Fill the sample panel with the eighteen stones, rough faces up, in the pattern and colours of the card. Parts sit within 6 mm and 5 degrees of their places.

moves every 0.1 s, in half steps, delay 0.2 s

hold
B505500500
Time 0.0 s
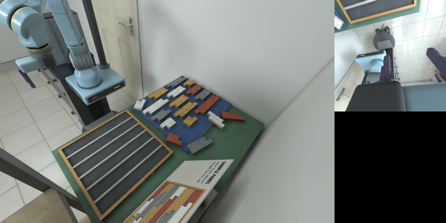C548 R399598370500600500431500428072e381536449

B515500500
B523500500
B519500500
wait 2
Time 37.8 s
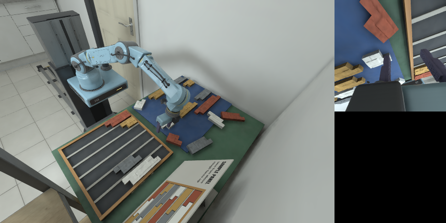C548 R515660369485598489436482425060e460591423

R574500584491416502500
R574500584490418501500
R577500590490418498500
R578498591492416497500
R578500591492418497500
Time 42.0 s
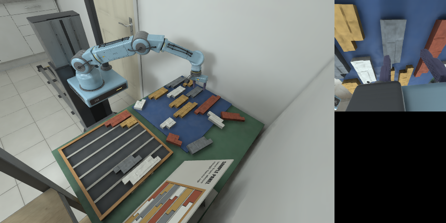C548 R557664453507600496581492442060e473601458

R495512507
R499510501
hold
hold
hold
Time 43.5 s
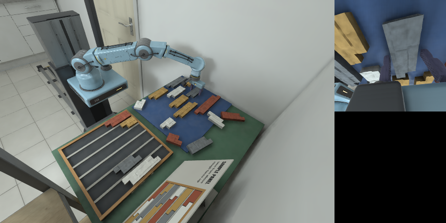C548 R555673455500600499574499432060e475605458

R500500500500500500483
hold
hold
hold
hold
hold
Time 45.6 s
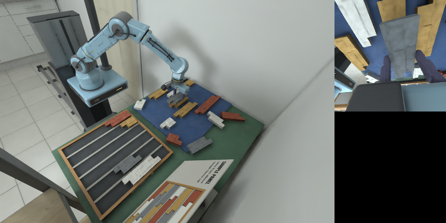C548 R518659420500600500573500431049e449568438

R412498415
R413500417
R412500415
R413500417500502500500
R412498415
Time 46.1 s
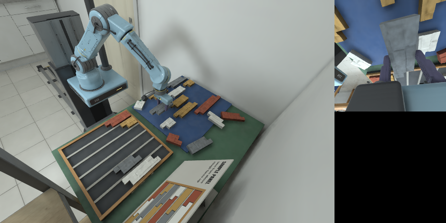C548 R495659396500600500572500431049e435560426

R415498416
R410500414
R410500414
R421506426
R438518441499502501500
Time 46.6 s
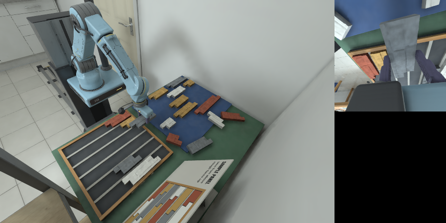C548 R471659373501600500572500430049e421557415

R461526463
R482528481
R495520494500500500500
R499512499e509506498
hold
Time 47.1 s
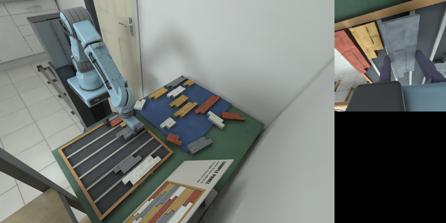C548 R461665364500600500571500430049e418560408

hold
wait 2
R501504501
R501510504
R500518503
R499524501
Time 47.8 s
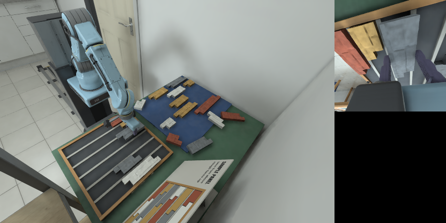C548 R461666364500600500571500430049e419561408

R501524501
R503520503
R503512503
R500504500
R500502500
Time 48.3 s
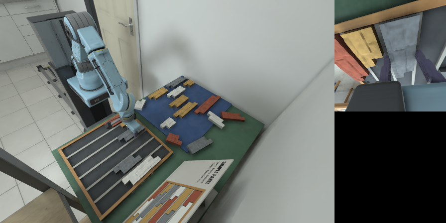C548 R462672365500600500571500430049e421563407

hold
hold
R500502500501500501514
R500502500501500501511
R500502500500500500500
hold
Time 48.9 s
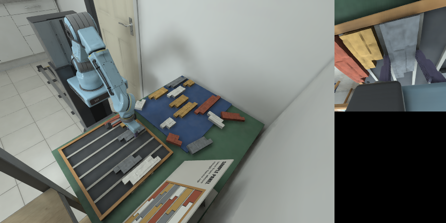C548 R462672365500600500571500430057e421563406

R500492500
R500476500
R513460505
R533452513
R561460525500498500500
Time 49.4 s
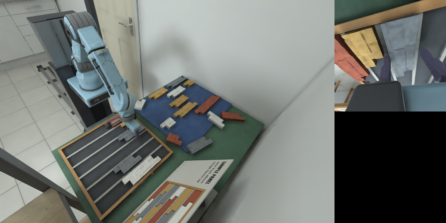C548 R462669365500600500571500430060e420561408

R586478535
R600494538500498500500
R604500540500498500500
R603500541500498500500
R606500541500498500500
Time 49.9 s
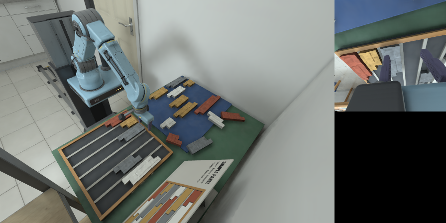C548 R482662373500600500572500431060e431564414

R595504538500498500500
R577512530
R551516521
R526522511
R508518503
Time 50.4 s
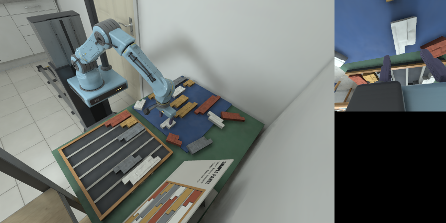C548 R506663383500600500573500432060e444574418

R503510500
hold
R500500500
hold
hold
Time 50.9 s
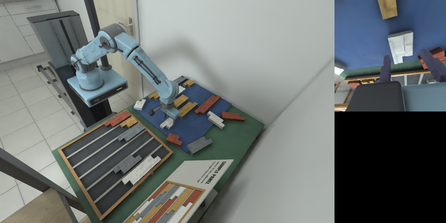C548 R509666384500600500573500432060e446575418

hold
R500512500
R500524500
R500530500
R499526499
R499520499500498500500
R500512500
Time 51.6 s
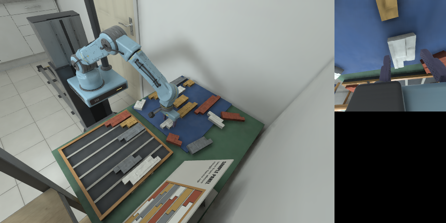C548 R509672384500600500573500432060e447578416

hold
hold
hold
R500500500500500500483
hold
hold
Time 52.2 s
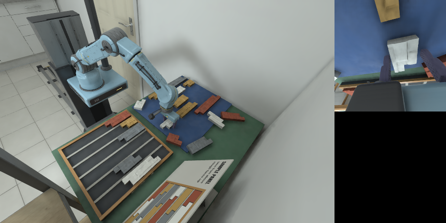C548 R509673384500600500574500432058e447579416

hold
hold
hold
R500492500500500500490
R500476500
R490456492
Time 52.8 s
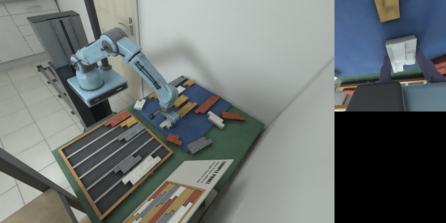C548 R509673384500600500574500432049e447578416

R475440482500502500500
R452446462e462462497
R428468442500502500500e455468484
R410488428500504500500
R404498425
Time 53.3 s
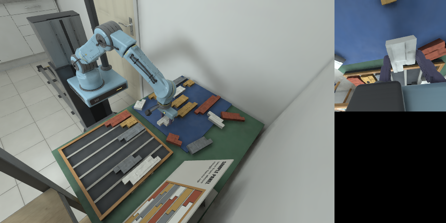C548 R501661378500600500573500432049e439570415

R417502435500502500500
R430510445
R454516461
R477522481
R492518494
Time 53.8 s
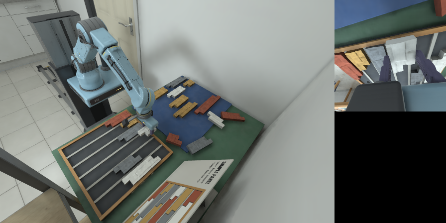C548 R479662360500600500571500430049e428568407

R496510498
R499504499
hold
hold
hold
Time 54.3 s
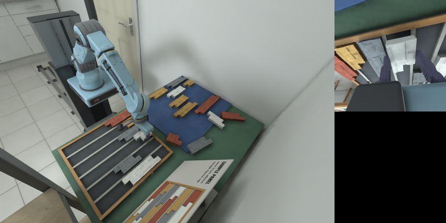C548 R477665358500600500571500430049e428569405

R501504501500502500500
R501510501
R501518501
R501522501
R501522501
R503518503
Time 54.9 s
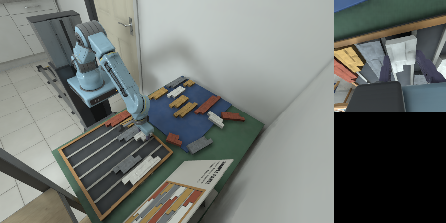C548 R478668359500600500571500429049e429571405

R501512504
R501506501
R500502500
hold
hold
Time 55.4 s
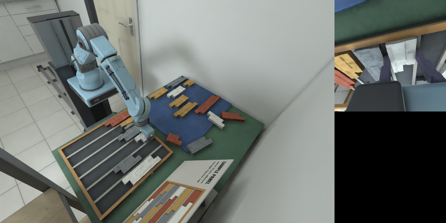C548 R478672359500600500571500429049e430572404

R500502500500500500514
R500502500500500500511
hold
hold
R500492500
R500476500
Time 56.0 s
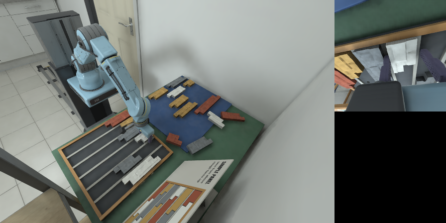C548 R478672359500600500571500429060e430572404

R505460509
R517448525
R535452550
R552472574
R561492588
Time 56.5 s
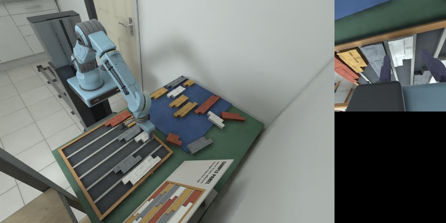C548 R481663363500600500571500429060e429566410

R567498594500498500500
R564500593
R562500592500498500500
R565500592
R564500591
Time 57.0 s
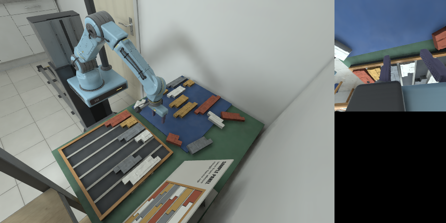C548 R497661387500600500571500430060e438565422

R562500592500498500500e540510550
R564500591e539512551
R564500591e539516548
R563502589
R557506583
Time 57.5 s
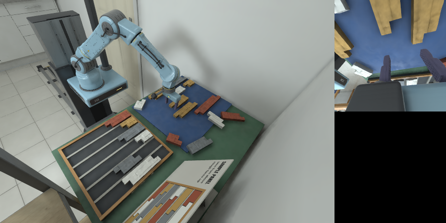C548 R514660412500600500572500431060e448568435

R547516569500498500500
R531522542
R515526522
R505520506
R500512500
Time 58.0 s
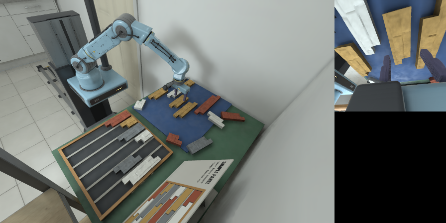C548 R526664430500600499573500432060e456574443

hold
hold
hold
hold
R501512499
R501524499503500500500
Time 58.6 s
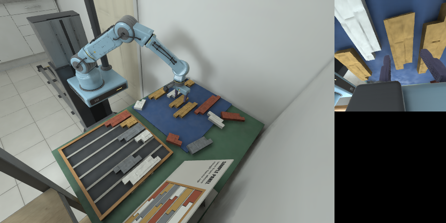C548 R526666430500600500573500432060e456574443

R500528500
R500524500
R500518503
R501512501
R500506500
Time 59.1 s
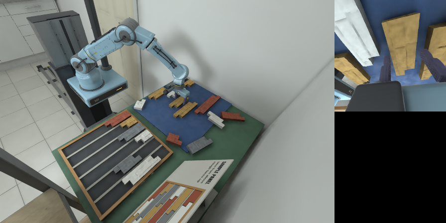C548 R526672430500600501573501432060e458577441

R500502500
hold
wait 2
R500500500500500500483
hold
hold
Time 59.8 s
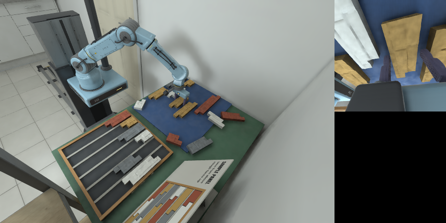C548 R526673430500600501573501432060e459578441

hold
hold
hold
R500498500
R500484500500500500490
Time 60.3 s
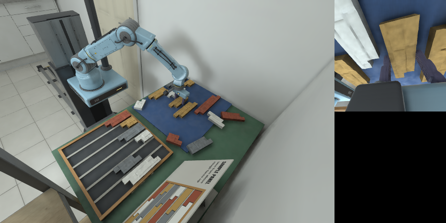C548 R526673430500600501573500432049e459578441

R499466499
R495444488
R486432472
R471446442
R456470413
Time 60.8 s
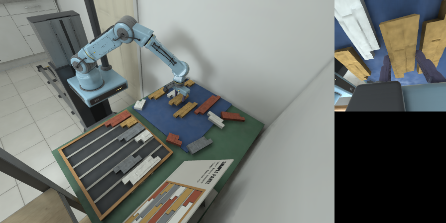C548 R525663427500600501573500432049e454572441

R449490400499500501500
R449496397
R448500396
R448500399500502500500
R448500399
